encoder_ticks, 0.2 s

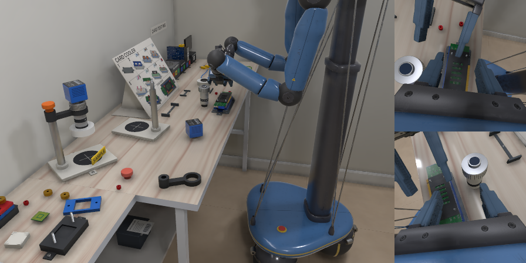R joints 8 -12 125 48 -93 117, 412 -94 105, 31 71 -63, 92 -40 0, 68. L joints -17 2 116 49 -105 114, 381 -43 119, -15 -71 -69, -98 20 0, 58. Torso joints 706. Base. Camera 387 1491 646, 7 -89 -45, -100 -7 -2
2140,1908,3469,2600,988,3381,68,1859,2069,3363,2602,854,3341,58,706,0,0,2048

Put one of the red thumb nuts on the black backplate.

2140,1908,3470,2600,988,3381,68,1859,2076,3380,2609,837,3360,58,706,0,0,2048
